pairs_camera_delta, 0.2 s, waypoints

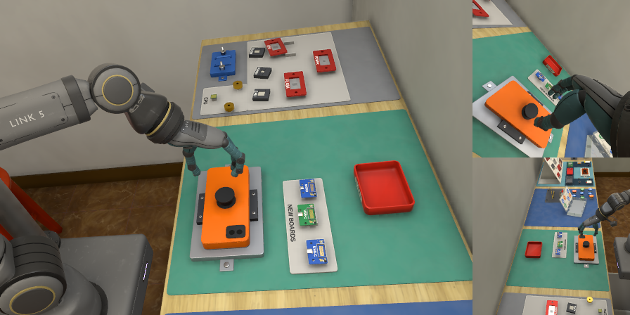R -36 19 692, 14 70 70, 99 -8 -12, 51, tips 13 8 105, 18 71 106, 3 73 105. Camera 611, -14 -70 -70

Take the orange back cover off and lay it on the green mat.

position x=+8 y=+19 z=+19 rotation rx=+0.0 ry=-0.2 rz=-0.2 grip=-6 thumb thumb_x=+1 thumb_y=+7 thumb_z=+0 index index_x=+0 index_y=-5 index_z=-1 middle middle_x=+0 middle_y=-4 middle_z=-1
